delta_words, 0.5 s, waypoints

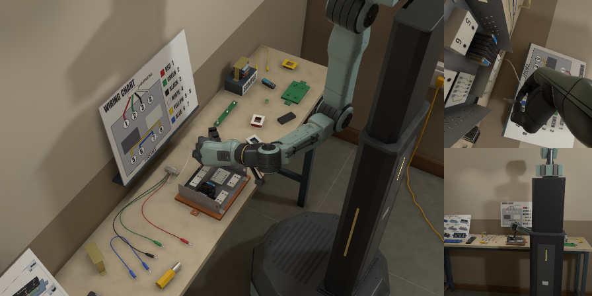R -47 1338 1270, -31 40 86, -95 -6 -31, 0, tips 22 43 129, 25 64 131, 9 53 80, -13 50 71. Base. Camera 1472, 0 73 69, 100 0 0

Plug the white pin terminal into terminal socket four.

R left 3 down 36 away 2 tipleft 1t500503498i500498499m500500500r500500500 B500500500
